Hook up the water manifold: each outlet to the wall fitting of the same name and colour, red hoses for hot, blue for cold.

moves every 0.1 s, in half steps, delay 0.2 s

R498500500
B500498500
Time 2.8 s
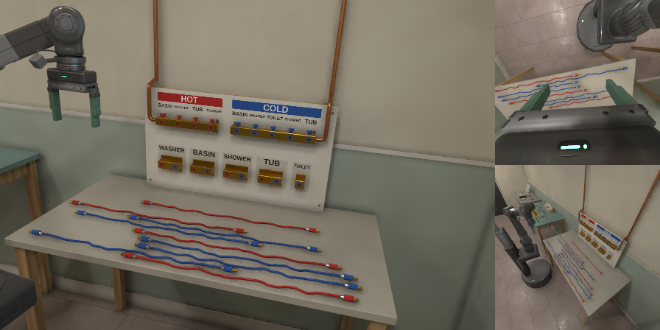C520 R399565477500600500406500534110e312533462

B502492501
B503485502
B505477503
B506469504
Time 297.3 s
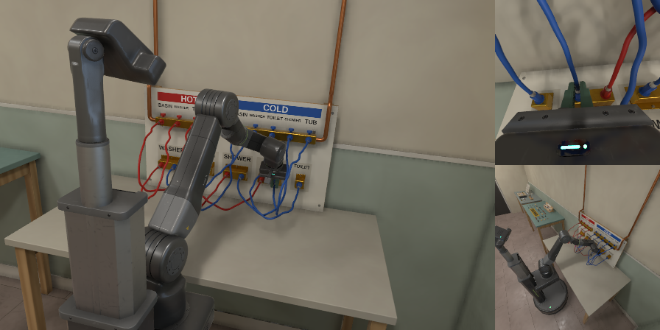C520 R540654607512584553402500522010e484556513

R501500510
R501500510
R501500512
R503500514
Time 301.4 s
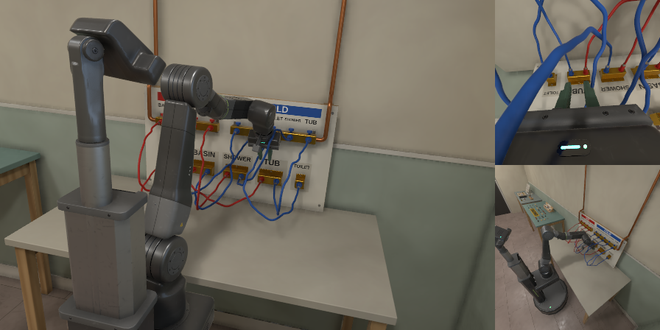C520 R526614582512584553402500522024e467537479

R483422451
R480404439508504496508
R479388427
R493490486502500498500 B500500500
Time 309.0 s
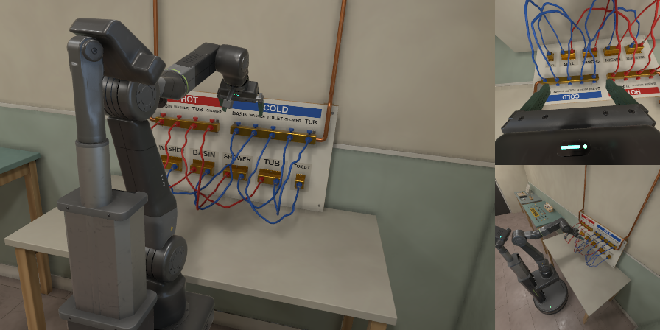C520 R503565549515572568402500522110e445535432

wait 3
R500502502498502500500
hold
R500500502500500500500
hold
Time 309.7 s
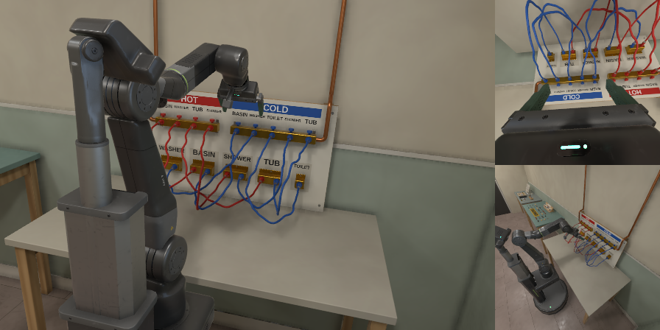C520 R503565549515572567403500522110e445535432

hold
hold
hold
hold
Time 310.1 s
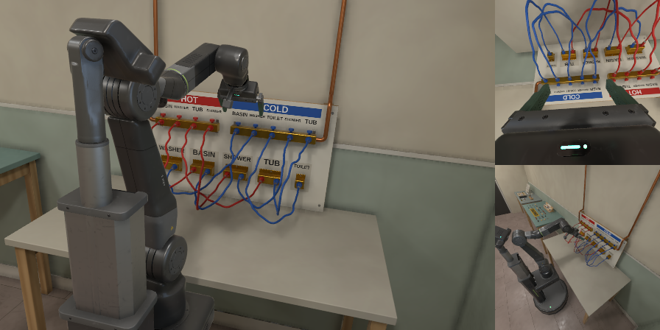C520 R503565549515572567402500522110e446535432

hold
hold
hold
hold
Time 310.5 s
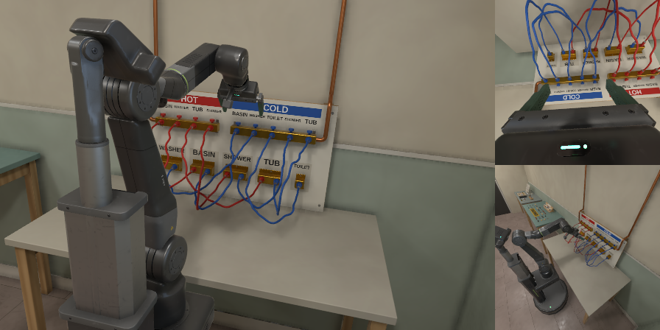C520 R503565549515572567402500522110e446535432

done
